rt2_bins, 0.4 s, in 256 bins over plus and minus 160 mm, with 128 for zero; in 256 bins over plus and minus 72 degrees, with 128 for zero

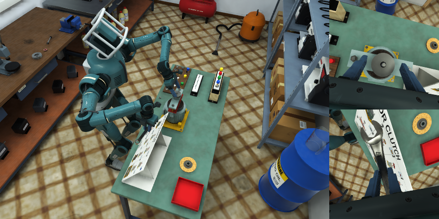R 430 -346 1101, 0 0 -100, 98 -20 0, 17. L 501 44 1049, 49 -1 -87, -2 -100 -1, 76. Base. Camera 699 -1061 2150, -16 63 -76, 96 29 4

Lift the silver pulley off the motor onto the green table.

0 128 128 128 128 128 128 255 128 128 109 128 128 128 80 128 128 128
